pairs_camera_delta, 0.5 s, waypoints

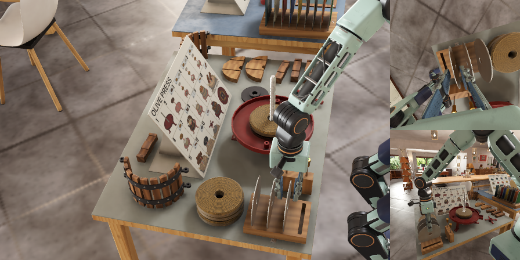R 258 173 1425, 10 72 69, -96 -12 26, 30. Base. Camera 1274, -9 -72 -69

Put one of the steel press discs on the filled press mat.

position x=+0 y=+0 z=-1 rotation rx=-0.1 ry=-0.1 rz=+0.1 grip=-30 | base forward=-1 left=+0 turn_left=+0.0
